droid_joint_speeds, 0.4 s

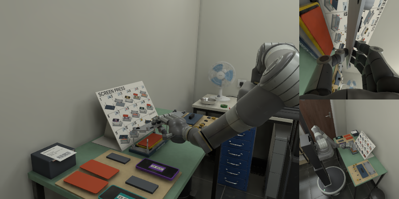R joints -97 90 -35 128 108 -47 38, 500 86 113, 90 -42 -9, 9 -3 100, 0, tips 0 -12 176, 30 9 178, 0 10 177, -30 9 179. Torso joints 877. Base. Camera 89 968 481, 46 -85 -24, -88 -48 2

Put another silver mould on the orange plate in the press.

[0.00, 0.07, 0.02, -0.06, 0.03, -0.02, 0.06, 1.00, 0.000, -0.003, 0.000, 0.000, 0.000, 0.000, 0.000, 0.000, 0.000, 0.000, 0.000, 0.000, 0.000, 0.000, 0.000, 0.000]
